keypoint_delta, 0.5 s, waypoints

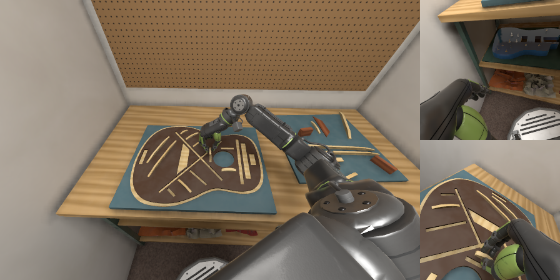R -1 490 429, -2 99 -13, -100 -1 5, 4, tips 15 36 124, 24 54 126, 6 56 125, -10 42 57, -21 41 52. L -254 660 -76, 37 92 11, 58 -14 -80, 96, tips 15 12 123, 21 -106 124, 4 -106 125, -13 -107 122, -28 -104 102. Base. Head -29 46. Camera 1433, 0 72 70, 100 0 0

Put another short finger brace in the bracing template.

R500524493496499495505500494t502507498i499496499m500497499r500500500l500499501 L500500500t500500500 B500500500 E501500
